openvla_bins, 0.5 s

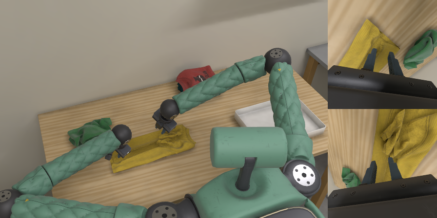R -16 97 1771, -20 46 86, 71 68 -20, 30. L -219 202 1693, -20 46 87, -71 -68 19, 30. Base. Camera 1389, -1 -73 -68

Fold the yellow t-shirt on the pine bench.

66 136 123 119 99 71 70 126 134 121 119 98 71 69 128 128 128
